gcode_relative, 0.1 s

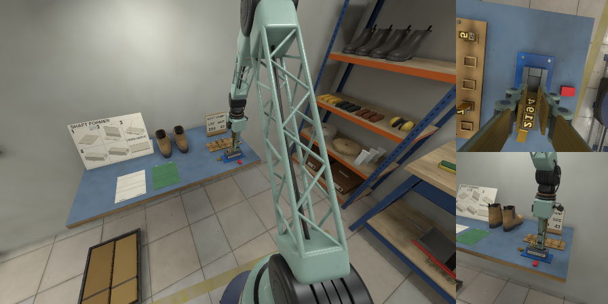R 791 -216 926, 0 0 -100, -100 0 0, 19. Camera 57 175 1600, 69 -31 -66, -42 -91 0

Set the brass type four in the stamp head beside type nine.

G91 G1 X-0.2 Y0.0 Z-0.5 A0.0 B0.0 C0.0 S36.0
